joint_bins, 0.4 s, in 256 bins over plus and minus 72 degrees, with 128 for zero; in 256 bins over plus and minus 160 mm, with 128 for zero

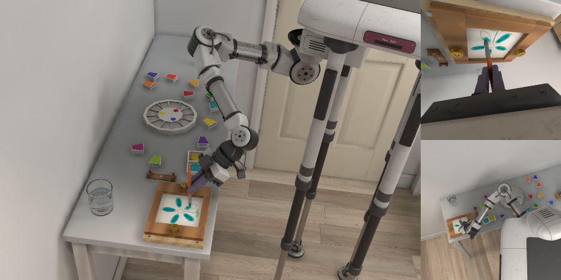R joints -31 107 -107 118 -127 81 -67, 381 538 100, 50 49 -71, -70 71 0, 9. Torso joints 668. Base. Camera -74 1442 1099, 32 -71 -63, -89 -44 5

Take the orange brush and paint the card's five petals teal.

128 128 128 131 128 130 131 1 128 128 128 128
